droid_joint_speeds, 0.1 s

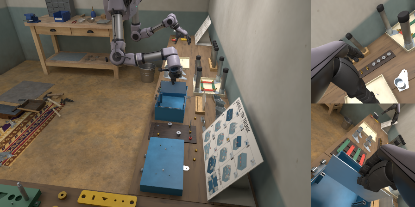R joints -1 30 104 72 -90 -79, 383 -295 970, 6 10 -99, 1 100 10, 0, tips 15 41 124, 21 52 125, 5 52 125, -12 42 56, -28 39 51. L joints -6 7 126 5 -82 4, 423 293 1048, 0 0 -100, -100 0 0, 96, tips 15 12 123, 26 -105 124, 5 -106 125, -16 -106 122, -40 -102 103. Torso joints 636. Base. Camera 427 -1549 1623, -11 83 -55, 99 13 0

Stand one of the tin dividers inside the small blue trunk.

[0.06, -0.03, -0.10, -0.01, -0.06, -0.02, 1.00, 0.000, 0.000, 0.000, 0.000, 0.000, 0.000, 0.000, 0.000, 0.000, 0.000, 0.000, 0.000, 0.000, 0.000, 0.000, 0.00, -0.01, 0.00, -0.01, 0.00, -0.01, 0.00, 0.000, 0.000, 0.000, 0.000, 0.000, 0.000, 0.000, 0.000, 0.000, 0.000, 0.000, 0.000, 0.000, 0.000, 0.000, 0.000, 0.000, 0.000, 0.00]
